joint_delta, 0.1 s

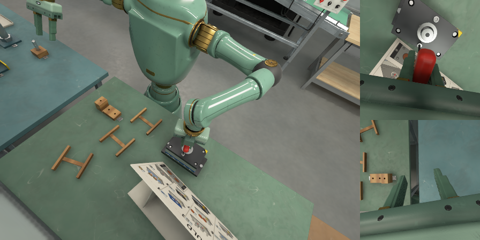R joints 102 64 -66 123 -132 116 9, 465 -272 311, 46 8 -88, 18 -98 0, 51. L joints 131 68 -126 100 -110 102 -166, 459 414 182, -1 0 -100, -31 95 1, 20. Torso joints 322. Base. Camera 772 482 798, -52 -20 -83, -54 83 14

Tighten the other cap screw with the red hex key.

R500501501501501500500500 L510503500500503508447481 B500500500
